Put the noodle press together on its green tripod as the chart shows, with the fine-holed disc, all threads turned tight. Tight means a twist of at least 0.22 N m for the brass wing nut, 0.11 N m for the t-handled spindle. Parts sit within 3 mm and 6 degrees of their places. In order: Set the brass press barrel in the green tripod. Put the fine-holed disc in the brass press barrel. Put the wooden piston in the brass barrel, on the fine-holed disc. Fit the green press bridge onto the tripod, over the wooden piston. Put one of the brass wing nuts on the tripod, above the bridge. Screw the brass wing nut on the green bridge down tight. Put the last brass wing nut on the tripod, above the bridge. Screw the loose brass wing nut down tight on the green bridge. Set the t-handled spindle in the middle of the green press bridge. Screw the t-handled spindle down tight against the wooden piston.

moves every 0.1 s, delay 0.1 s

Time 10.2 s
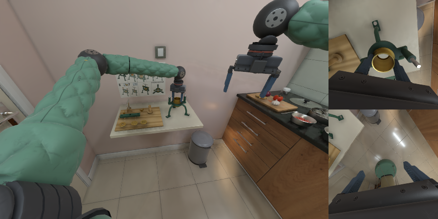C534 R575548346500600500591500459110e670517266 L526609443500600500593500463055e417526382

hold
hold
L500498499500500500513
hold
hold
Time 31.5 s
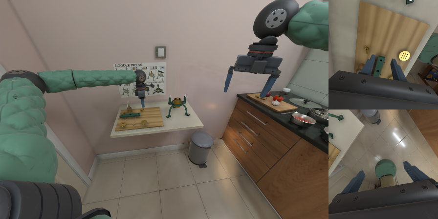C534 R576548346500600500591500459110e671518267 L460611430500600500520500402044e356543353

L457523491500502500500e479513480
L471522492e489510489
L484517495500501501500e497506497
L495509498e502504503
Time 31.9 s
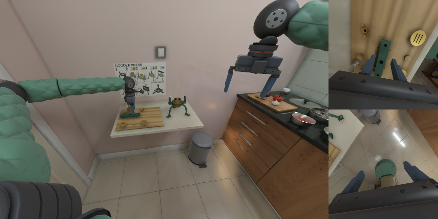C534 R576548346500600500591500459110e671518267 L441621426500600500516500401044e345548343

hold
hold
hold
L500507499
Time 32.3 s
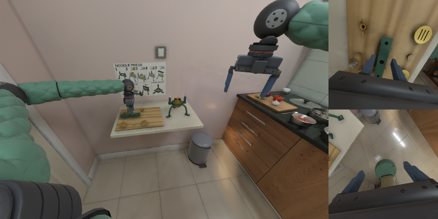C534 R576548346500600500591500459110e671518266 L439625426500600500515500401044e345550342

L500515499
L500517499
L500511500
L500505499
